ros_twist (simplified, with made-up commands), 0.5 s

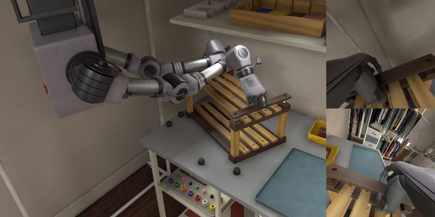R 659 -197 233, 15 -8 -98, -16 -98 6, 16, tips 15 25 108, 23 66 109, 5 45 62, -12 43 55, -28 40 51. L 659 205 212, 17 6 -98, 18 -98 -3, 15, tips 15 -25 108, 23 -66 110, 5 -45 62, -12 -43 56, -28 -40 51. Base. Camera -53 -1011 924, 29 79 -54, 91 -40 -11

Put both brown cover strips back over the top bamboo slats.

right_twist: {linear: {x: 0.002, y: 0.000, z: -0.014}, angular: {x: 0.02, y: 0.00, z: 0.03}}
right_gripper: {position: 0.000}
right_thumb: {thumb_x: 0.000, thumb_y: 0.000, thumb_z: 0.000}
right_index: {index_x: 0.000, index_y: 0.000, index_z: 0.000}
right_middle: {middle_x: 0.000, middle_y: 0.000, middle_z: 0.000}
right_ring: {ring_x: 0.000, ring_y: 0.000, ring_z: 0.000}
right_little: {little_x: 0.000, little_y: 0.000, little_z: 0.000}
left_twist: {linear: {x: 0.001, y: 0.002, z: -0.015}, angular: {x: -0.03, y: 0.07, z: 0.00}}
left_gripper: {position: 0.000}
left_thumb: {thumb_x: 0.000, thumb_y: 0.000, thumb_z: 0.000}
left_index: {index_x: 0.000, index_y: 0.000, index_z: 0.000}
left_middle: {middle_x: 0.000, middle_y: 0.000, middle_z: 0.000}
left_ring: {ring_x: 0.000, ring_y: 0.000, ring_z: 0.000}
left_little: {little_x: 0.000, little_y: 0.000, little_z: 0.000}
cmd_vel: {linear: {x: 0.000, y: 0.000}, angular: {z: 0.000}}
